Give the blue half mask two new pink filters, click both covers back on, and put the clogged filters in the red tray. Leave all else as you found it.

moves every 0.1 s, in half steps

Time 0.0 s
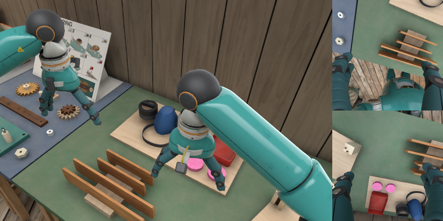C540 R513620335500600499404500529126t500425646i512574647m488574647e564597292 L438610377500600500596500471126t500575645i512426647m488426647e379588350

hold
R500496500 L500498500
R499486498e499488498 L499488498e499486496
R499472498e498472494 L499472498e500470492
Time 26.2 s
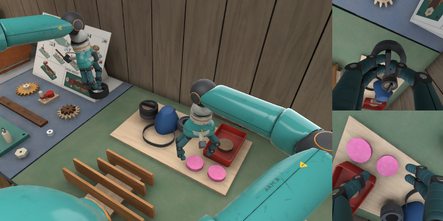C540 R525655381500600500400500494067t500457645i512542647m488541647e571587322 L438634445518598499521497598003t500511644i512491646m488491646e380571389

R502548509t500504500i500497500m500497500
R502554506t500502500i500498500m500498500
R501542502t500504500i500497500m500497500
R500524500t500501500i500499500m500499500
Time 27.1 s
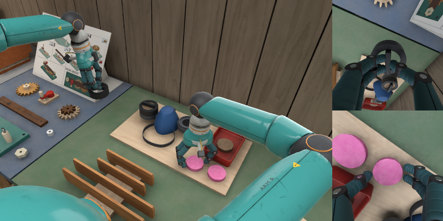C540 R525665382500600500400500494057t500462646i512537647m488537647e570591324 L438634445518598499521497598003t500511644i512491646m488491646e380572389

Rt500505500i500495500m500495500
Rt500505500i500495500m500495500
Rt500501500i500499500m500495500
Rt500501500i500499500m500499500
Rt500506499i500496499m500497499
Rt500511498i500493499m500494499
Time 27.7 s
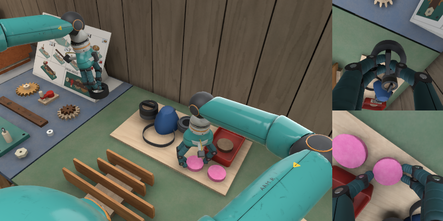C540 R525665382500600500400500494051t500466646i512534647m488532647e570591324 L438634445518598499521497598003t500511644i512491646m488491646e380572389

Rt500513497i500491498m500492498
hold
Ri500490498m500491498
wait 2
R499466498
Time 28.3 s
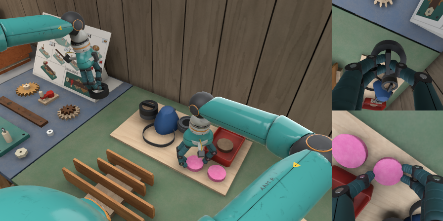C540 R525665382500600500400500494049t500467645i512534646m488532646e570591324 L438634445518598499521497598003t500511644i512491646m488491646e380572389

R500432500
R499418511500498500500
R497428525500494500500
R493452555500482500500e469484535
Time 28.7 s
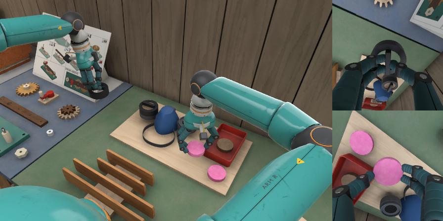C540 R525649386500600500400500490049t500467645i512534646m488532646e569586324 L438634445518598499521497598003t500511644i512491646m488491646e380572389

R492476582499472498500e453496556
R490492599499468498500e442506565
R491496603500468500500
R490498601502468499500
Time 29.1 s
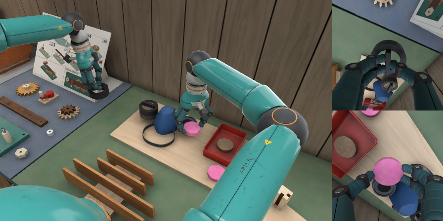C540 R523647407499600499405499467049t500467645i512534646m488532646e557586337 L438634446518598499521497598003t500511644i512491646m488491646e380572389

R492500597502468499500
R492516576502476499500
R497530549502484499500
R499526524
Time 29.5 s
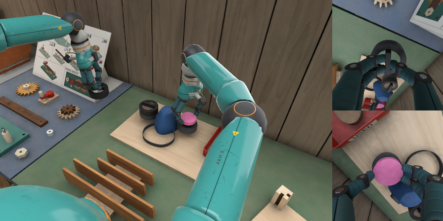C540 R521651421500600499412499453049t500467645i512534646m488532646e543592349 L438634446518598499521497598003t500511644i512491646m488491646e380572389

hold
hold
hold
R501506504
